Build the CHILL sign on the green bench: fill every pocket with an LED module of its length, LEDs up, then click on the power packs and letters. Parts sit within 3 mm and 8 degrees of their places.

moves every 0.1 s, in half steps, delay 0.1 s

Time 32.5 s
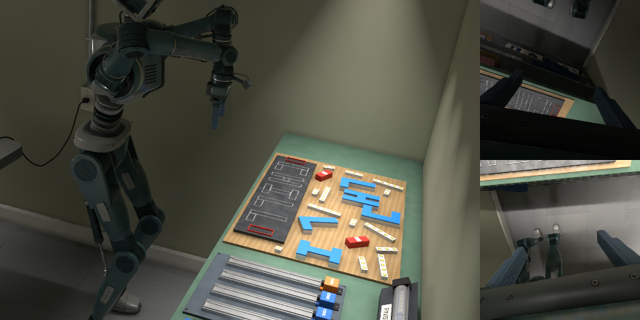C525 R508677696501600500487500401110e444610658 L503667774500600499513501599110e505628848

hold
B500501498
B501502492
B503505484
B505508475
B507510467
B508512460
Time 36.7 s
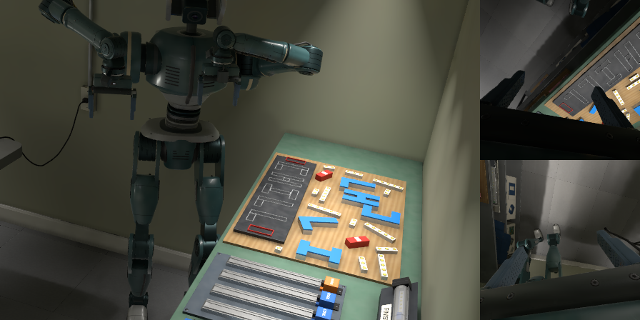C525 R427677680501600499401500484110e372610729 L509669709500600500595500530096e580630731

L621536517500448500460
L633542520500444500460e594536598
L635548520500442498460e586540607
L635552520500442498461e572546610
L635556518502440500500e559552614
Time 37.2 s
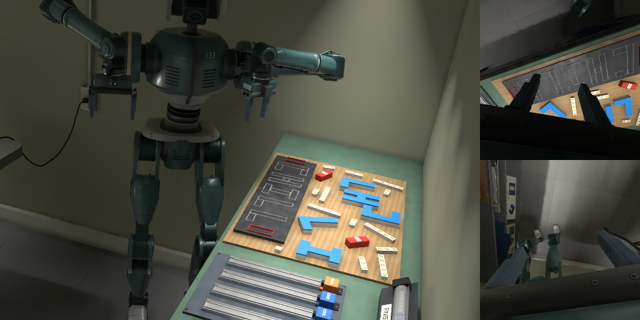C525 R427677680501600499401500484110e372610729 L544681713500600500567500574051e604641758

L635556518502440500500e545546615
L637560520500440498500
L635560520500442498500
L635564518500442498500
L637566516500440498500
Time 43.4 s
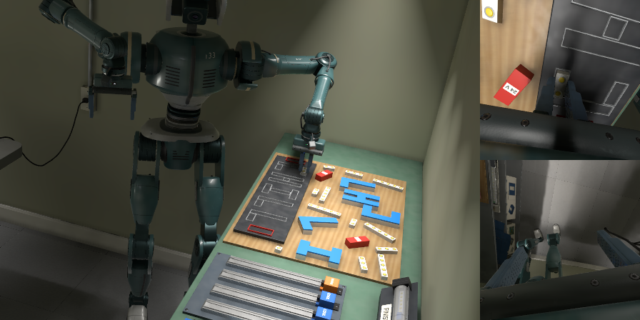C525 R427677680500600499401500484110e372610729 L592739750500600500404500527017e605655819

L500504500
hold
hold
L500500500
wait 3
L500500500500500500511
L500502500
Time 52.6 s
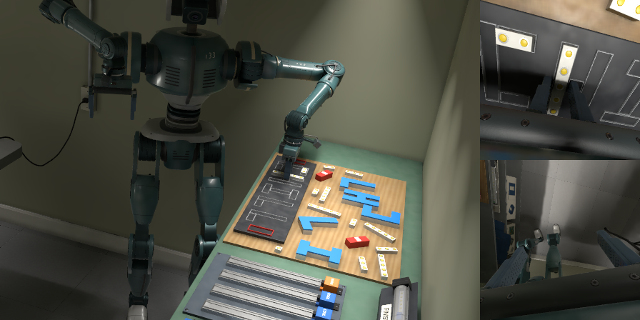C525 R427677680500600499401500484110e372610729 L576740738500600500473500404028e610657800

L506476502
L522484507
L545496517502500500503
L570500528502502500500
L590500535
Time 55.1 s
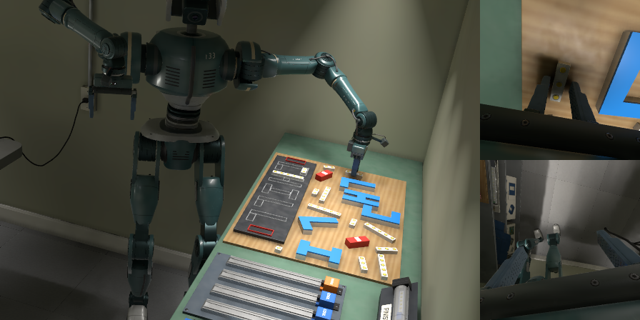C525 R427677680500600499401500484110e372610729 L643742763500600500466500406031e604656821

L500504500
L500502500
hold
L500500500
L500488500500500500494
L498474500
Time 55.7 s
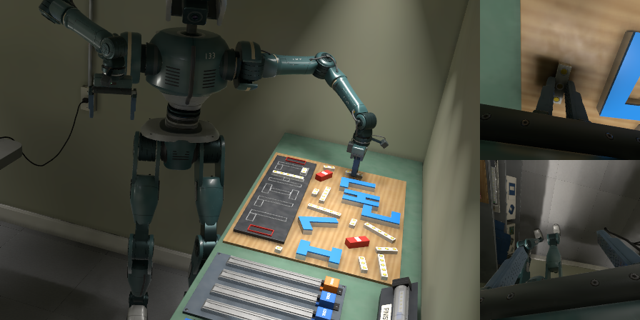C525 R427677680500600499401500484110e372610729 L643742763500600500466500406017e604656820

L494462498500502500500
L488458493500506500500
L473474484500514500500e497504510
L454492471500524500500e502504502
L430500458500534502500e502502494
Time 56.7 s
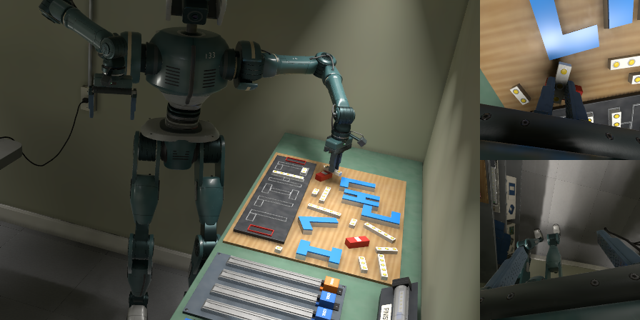C525 R427677680500600499401500484110e372610729 L613734745501600500425501434017e606656816

L396500436500552502500
L394500438500554502500
L394500438500552500500
L396500436500552500500
L396502436500552502500e505506386
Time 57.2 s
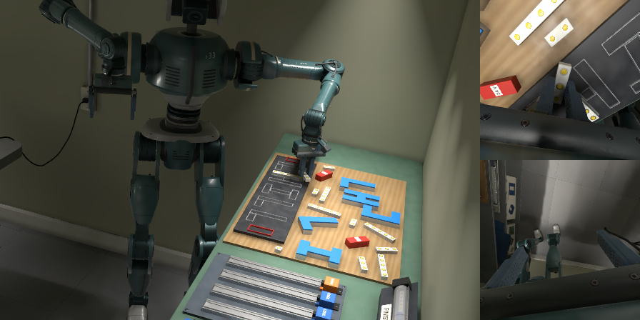C525 R427677680500600499401500484110e372610729 L584734728501600500402501478017e611658792

L396500438500552502500
L407500442500546500500
L421504453500540500500
L440506464500530502500
L461506476500520502500
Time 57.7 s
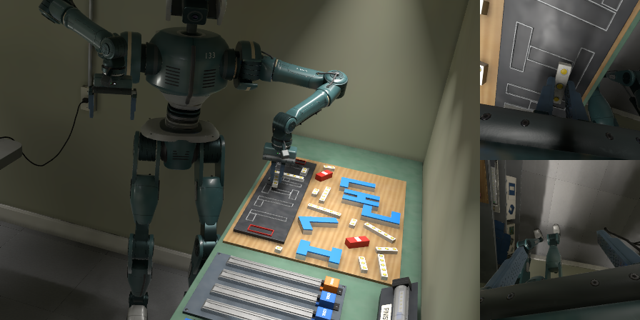C525 R427677680500600499401500484110e372610729 L559735714501600501402500522017e608660765

L483504489
L494502498498502500500
hold
hold
L502506502
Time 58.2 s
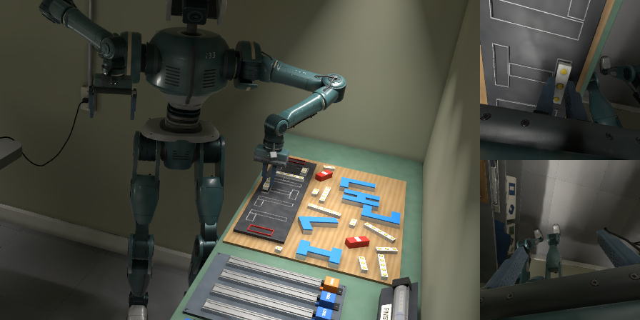C525 R427677680500600499401500484110e372610729 L555736711500600500404500527017e607660763

L502510502
L500512502
L500514500
L500512500
L500508500
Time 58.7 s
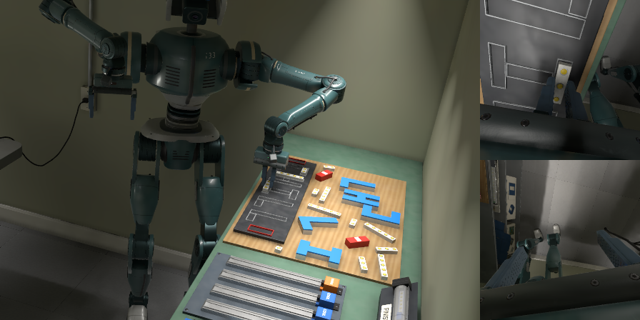C525 R427677680500600499401500484110e372610729 L555739712500600500404500527017e607661762

hold
hold
hold
L500500500500500500500
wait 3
L500500500500500500511
L500502500502500500500
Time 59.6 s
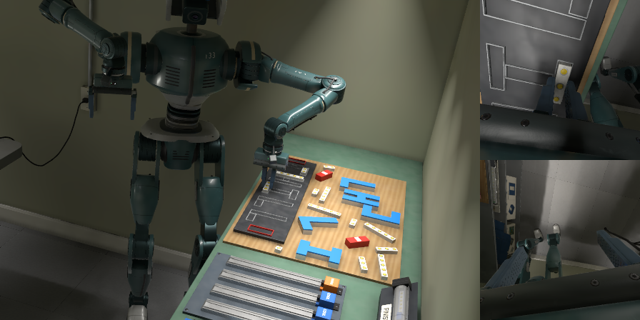C525 R427677680500600499401500484110e372610729 L555739712500600499404500527022e607661763

hold
hold
L500494500
L500480500
L508474500
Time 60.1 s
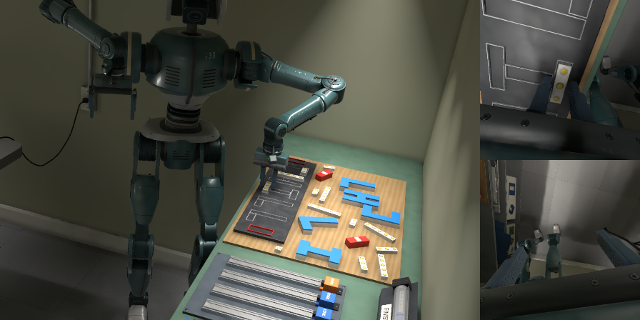C525 R427677680500600499401500484110e372610729 L555737712500600500404500527028e607661763

L524484503500502500500
L548496507500504500497
L576500511500504500500
L597500514500504500500
L613500515500506500500
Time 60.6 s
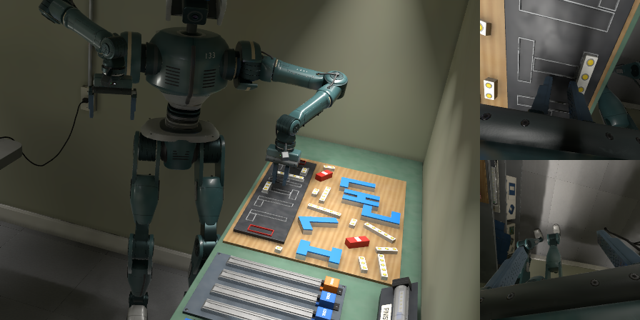C525 R427677680500600499401500484110e372610729 L571735714500600500405500530025e610659775

L617500515500506500500
L607502514500506500500
L589506511
L564508508502504500500
L538506504
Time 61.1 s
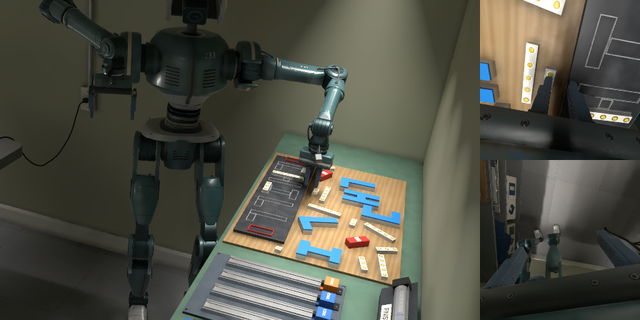C525 R427677680500600499401500484110e372610729 L597736717500600500406499535025e611658787

L516502501
L504500500
hold
hold
L500510500
L500520500
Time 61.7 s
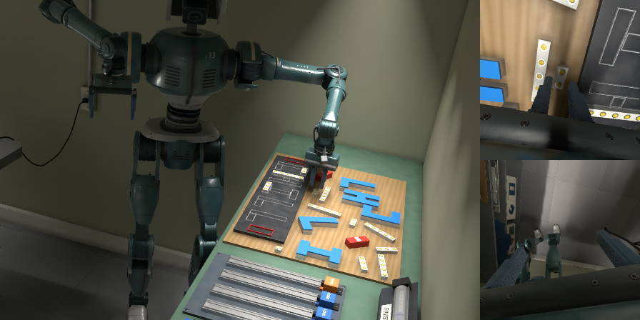C525 R427677680500600499401500484110e372610729 L599737717500600501406500535025e611658788

L500524500
L498522500
L498518500
L500512500500500500487
hold
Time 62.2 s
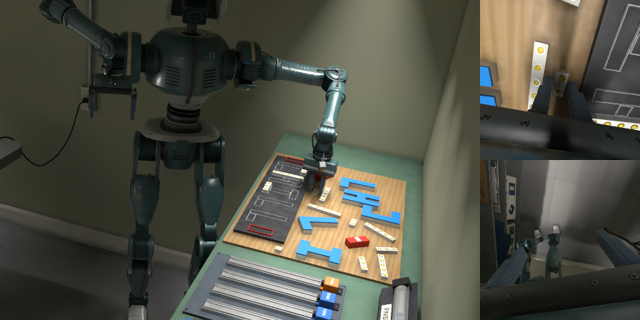C525 R427677680500600499401500484110e372610729 L599742717500600501406500535025e611659786

L500502500
hold
L500498500
L500488500500500500494
L500474498
L496462498
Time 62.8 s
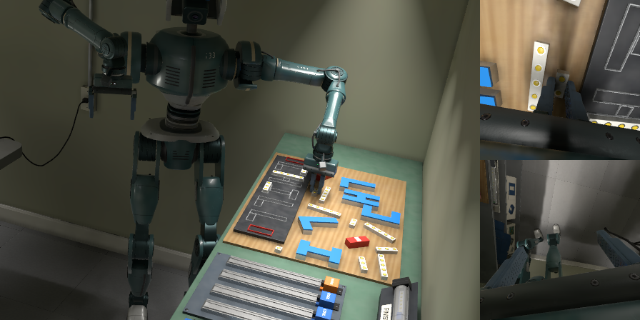C525 R427677680500600499401500484110e372610729 L599741717500600501406500535017e611659787

L488458493500498500500
L471472482
L454486469500498500500e500496462
L431496454500498498500e496496438
L413498443500496498500
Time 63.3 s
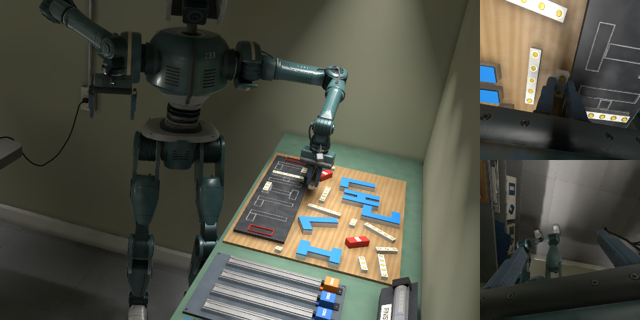C525 R427677680500600499401500484110e372610729 L591733712500600500406500533017e611658780

L404500438500496500500
L400502434498496500500
L396502434498496500500
L396500434498496500500
L405502440500496500500e455502413
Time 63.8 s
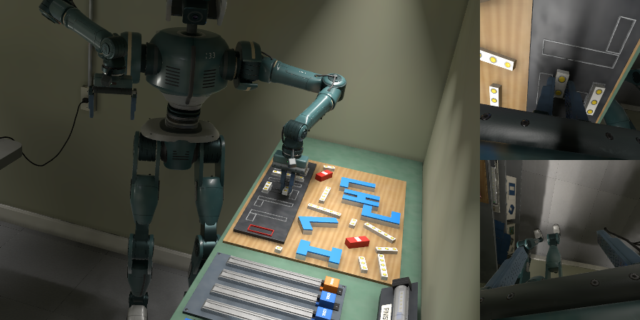C525 R427677680500600499401500484110e372610729 L564734695501600501405501530017e603660753

L421504449500496502500e454500425
L442506462
L463506476498498500500
L483504489
hold
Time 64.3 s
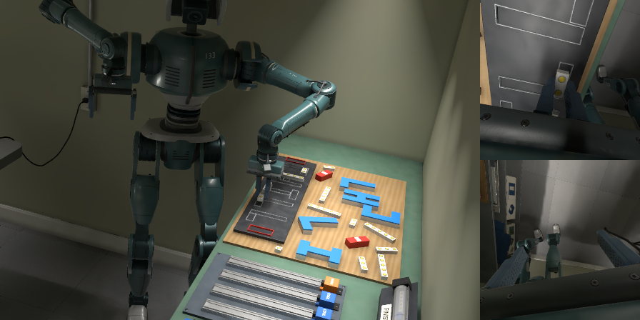C525 R427677680500600499401500484110e372610729 L547735684500600500404500527017e594661740

L500500500
hold
L500500500
L500506502
L500514502
L500518502
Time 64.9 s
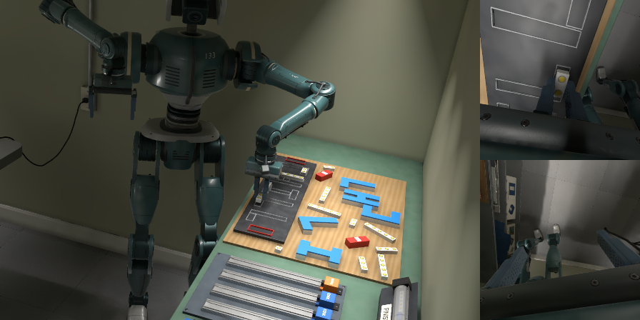C525 R427677680500600499401500484110e372610729 L547736684500600500404500527017e594662740

L500516500
L500512500
L500508500
L500504500
hold
hold
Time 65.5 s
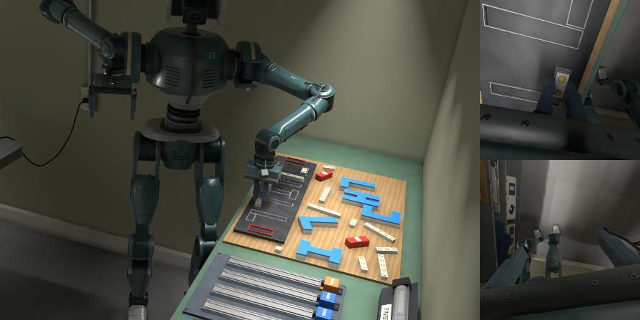C525 R427677680500600499401500484110e372610729 L547739685500600500404500527017e594663740

L500502500500500500511
hold
hold
hold
L500490500
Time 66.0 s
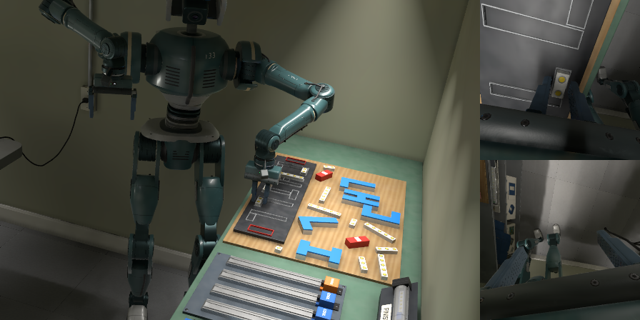C525 R427677680500600499401500484110e372610729 L547739685500600500404500527028e594663740

L500476500
L510472501
L528486504
L554496505500500500503
L580500507
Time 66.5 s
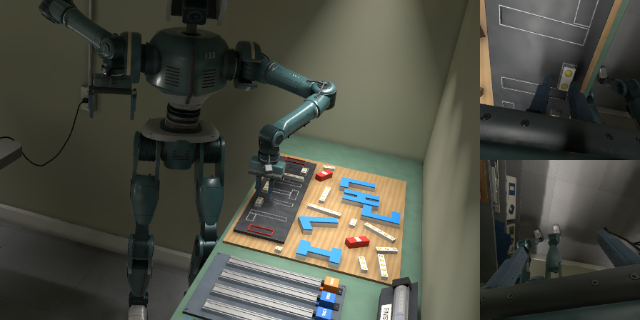C525 R427677680500600499401500484110e372610729 L553735685500600500404500527031e597661744

L600500508
L616500511
L624500511502500500500
L626500511
L626500511500498500500e518492539
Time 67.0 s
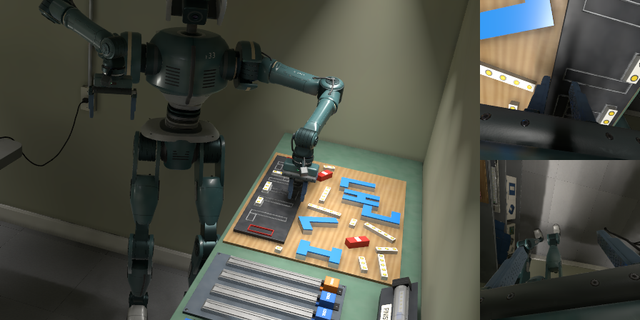C525 R427677680500600499401500484110e372610729 L584735688500600500404500527031e605660757

L626500511500498500500
L624500511
L624500511
L626500511
L626498511
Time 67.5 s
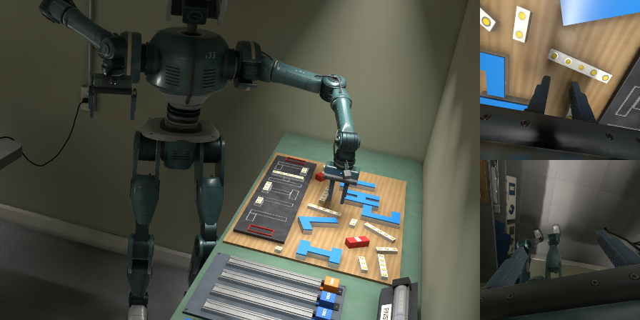C525 R427677680500600499401500484110e372610729 L619735691500600500404500526031e607661763

L616498509500498500500
L606500508
L582500505
L556500503
L532498502
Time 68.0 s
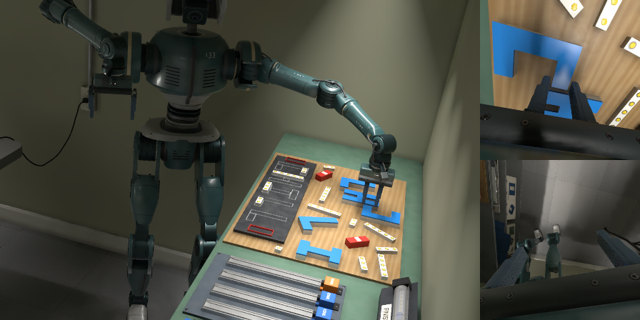C525 R427677680500600499401500484110e372610729 L644735693499600500403499525031e603664754

L514498501
hold
hold
B501500500
B506496502
B517490504
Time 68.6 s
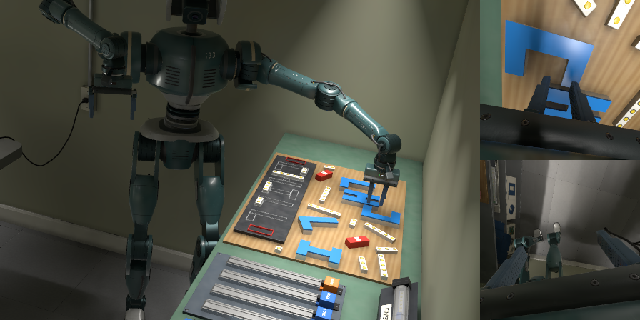C525 R427677679500600499401500483110e371610728 L645735693500600500403500525031e602664752

B530482507
B541476510
B548472512
B551470512
B552469513
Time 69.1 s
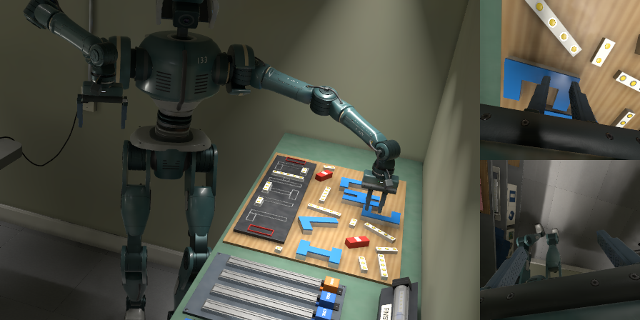C525 R422677653500600499402500480110e365610701 L640735675500600500402500522031e594664733

B549471512
B544475511
B534480508
B523486506
B511493503
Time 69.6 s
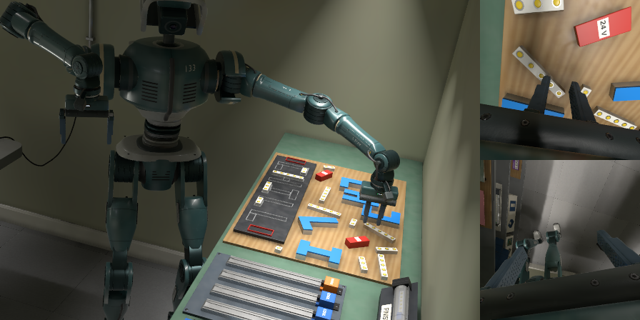C525 R419677627501600500403500476110e360610673 L635735657500600501402500518031e587664714

B507497502
B514496503
B527491506
B540486508
L498502494 B550482510
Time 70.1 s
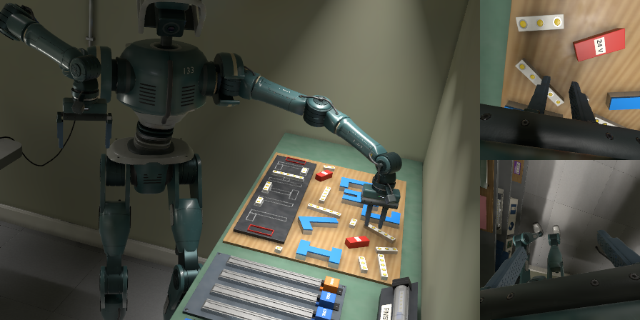C525 R420677616500600499403500474110e360610660 L636735649500600500401500516031e587664704

B556481512
B558480513
B556480512
B551482511
B542486509
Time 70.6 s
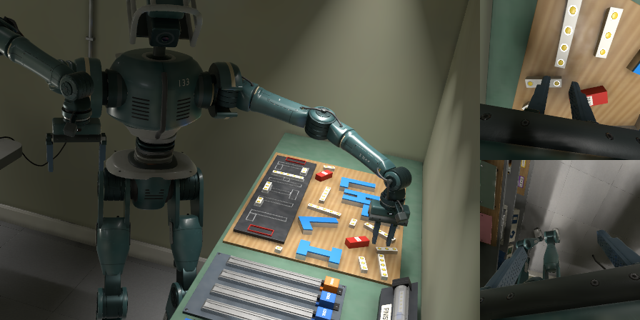C525 R423677582501600499405500470110e361610624 L637735625500600500401500512031e586664678

B532489507
B519493504
hold
hold
hold
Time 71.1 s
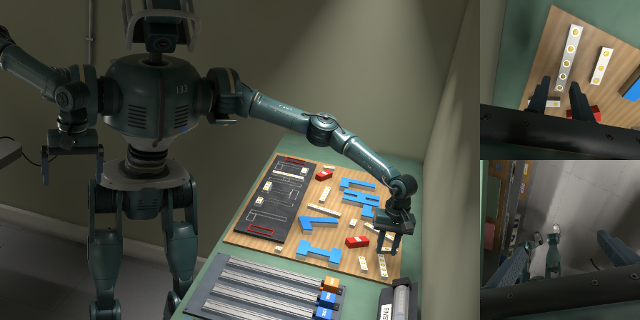C525 R424677572501600499405500469110e362610613 L638735618500600500401500511031e586664670

hold
hold
hold
hold
hold
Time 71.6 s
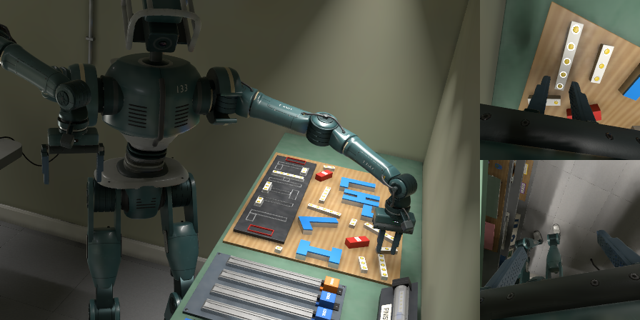C525 R424677572501600499405500469110e362610613 L638735618500600500401500511031e586664670

hold
L496512498
L492526496
L492532496500502500500
L498530498
L500524500
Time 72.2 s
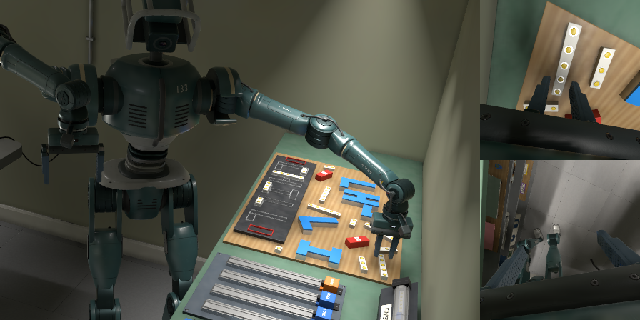C525 R424677572501600499405500469110e362610613 L637740617500600500401500511031e585667668

L500516500500500500481
L500508500
hold
hold
L500498500
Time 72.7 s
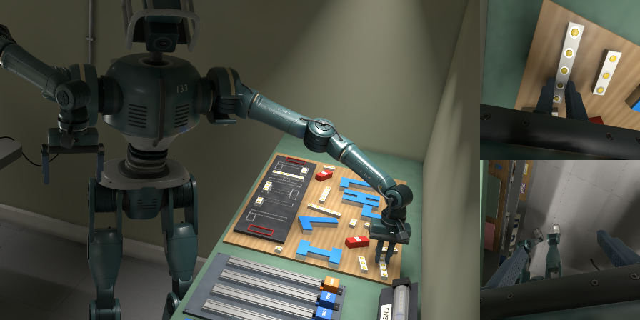C525 R424677572501600499405500469110e362610613 L637743617500600500401500511017e584669667

L500488500500500500494
L500474500
L496462504500502500500
L488458507500508500500
L473468518500518500500
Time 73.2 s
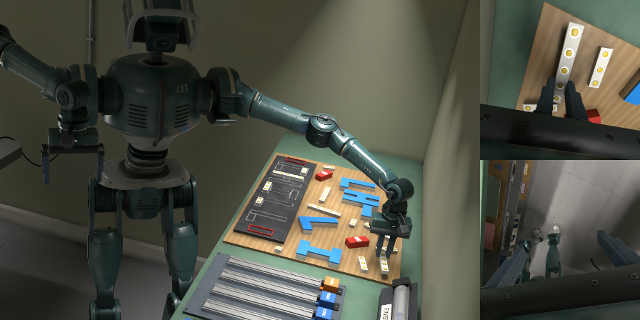C525 R424677572501600499405500469110e362610613 L636736618501600500401500514017e587664673

L452484529500530502500
L431494542500544502500
L413498551500556502500
L402500556500564502500
L394502562502568504500
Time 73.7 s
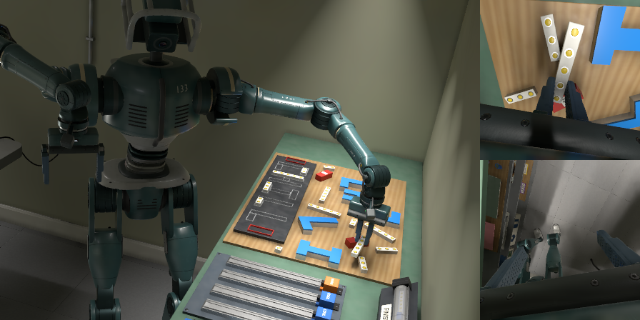C525 R424677572501600499405500469110e362610613 L617733629501600500416501554017e590659698

L390502564502570504500
L392502564502570502500
L392500564502570502500
L392500564502572504500
L392502564502572504500
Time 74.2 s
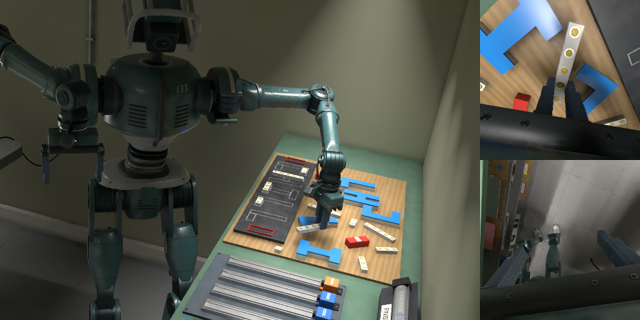C525 R424677572501600499405500469110e362610613 L587733647501600500467500595017e587656719

L394502562500570502500
L402502558500564502500e483492545
L415504551502556502500e488498533
L438506536502540502500
L461506524500526502500
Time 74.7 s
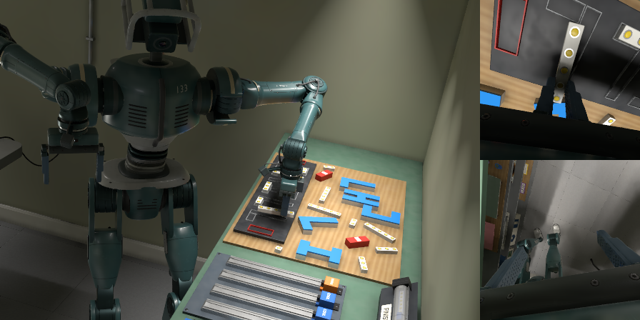C525 R424677572501600499405500469110e362610613 L563734661500600500521500598017e583654730

L479506513500514502500
hold
hold
hold
L504508500500500498500
L506516500
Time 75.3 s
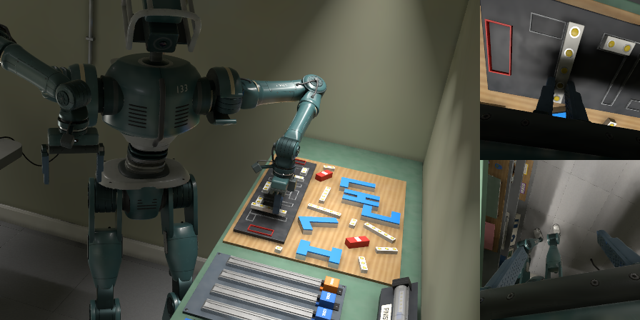C525 R424677572501600499405500469110e362610613 L561735663500600500527500596017e582654730

L504516500
L502512500
L500508500
L500508500
L500508500
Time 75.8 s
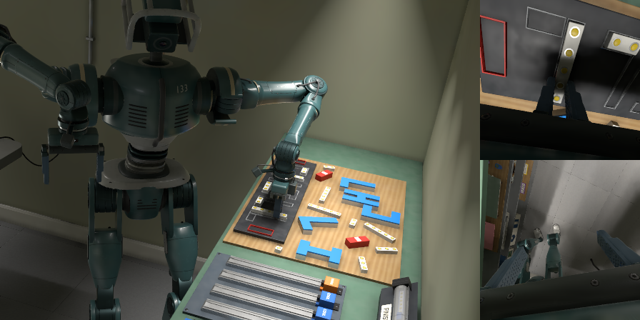C525 R424677572501600499405500469110e362610613 L561738663500600500527500596017e583654729

L500508500
hold
hold
L500502500
L502500500500500502511
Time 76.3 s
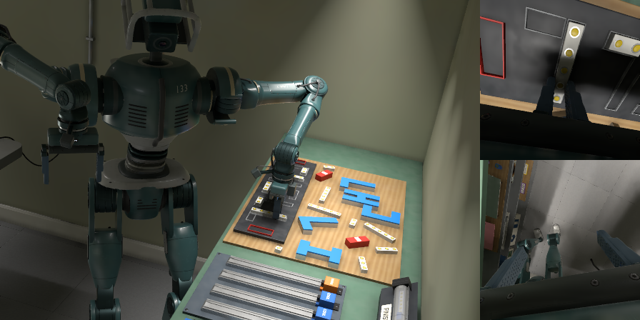C525 R424677572501600499405500469110e362610613 L561739663501600500527500596017e583654728

hold
L500500500
hold
L498496500
L500484500
L502474498
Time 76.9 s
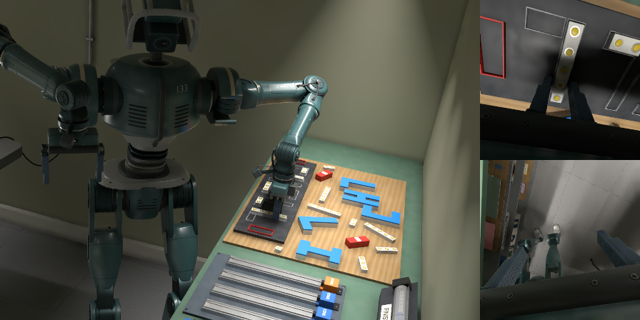C525 R424677572501600499405500469110e362610613 L561739663500600500527500596028e583654729

L513480489500490500500
L527492476500476500503
L549500459502458498500
L565502444500444498500
L578502435500432500500
